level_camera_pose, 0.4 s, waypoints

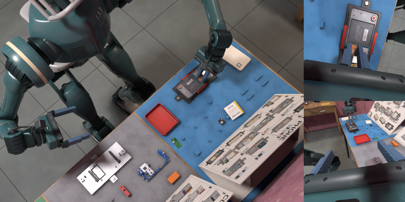R -308 1199 408, 85 32 41, 48 -18 -86, 110. L 124 1361 645, -29 92 -25, -69 -1 73, 14. Base. Camera 1400, -5 93 37, 100 5 0
R423800352585532541548482414110 L531840411471592475431499573014 B500500500

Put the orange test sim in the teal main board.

L531841411472592475431499573024
